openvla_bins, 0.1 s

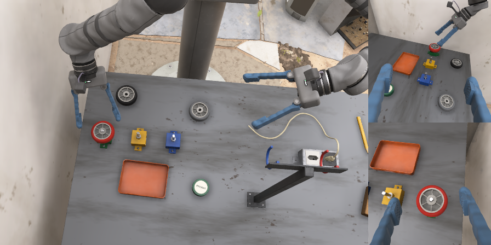R -262 -11 1058, 8 83 55, -97 18 -14, 101. L 181 -58 917, -92 23 33, -9 -92 39, 124. Camera 1130, 7 -35 -93

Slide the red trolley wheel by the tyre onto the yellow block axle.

127 135 137 128 128 128 208 128 128 128 128 128 128 255
